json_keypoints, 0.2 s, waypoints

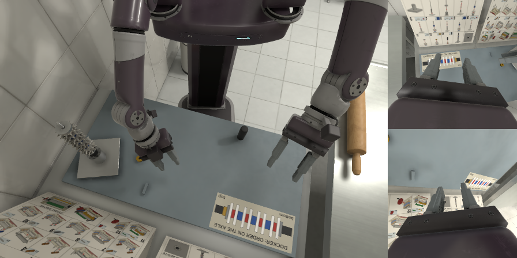R 509 -150 177, 25 36 -90, -32 91 27, 41. L 560 143 328, 63 -37 -68, -53 -85 -2, 53. Base. Camera 708 -70 849, -42 -1 -91, -3 100 1
{"right": {"points": [478.9, -192.7, 285.0, 519.0, -178.0, 168.7, 499.7, -122.3, 185.2]}, "left": {"points": [484.6, 187.5, 410.1, 540.5, 111.4, 327.5, 579.1, 173.8, 328.7]}, "base": [0.0, 0.0, 0.000]}

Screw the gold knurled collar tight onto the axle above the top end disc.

{"right": {"points": [476.6, -214.8, 272.0, 516.8, -199.2, 155.9, 477.9, -152.8, 164.8]}, "left": {"points": [484.8, 187.4, 410.0, 540.7, 111.2, 327.4, 579.3, 173.7, 328.5]}}
